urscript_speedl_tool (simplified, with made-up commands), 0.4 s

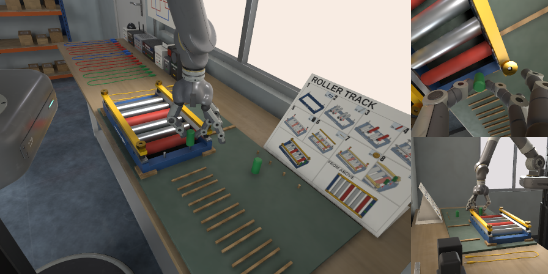R -11 432 626, 1 100 -1, 100 -1 6, 19, tips 0 -23 175, 30 94 176, 0 20 177, -30 94 177. Base. Camera 1363, 5 58 81, 100 -8 0

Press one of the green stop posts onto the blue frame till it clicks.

speedl(in_tool([0.002, 0.000, 0.025, 0.00, 0.00, 0.00]), a=5)
rq_move(248)
set_thumb([0.000, 0.000, 0.000])
set_index([0.000, 0.000, 0.000])
set_middle([0.000, 0.000, 0.000])
set_ring([0.000, 0.000, 0.000])
set_base([0.000, 0.000, 0.000])
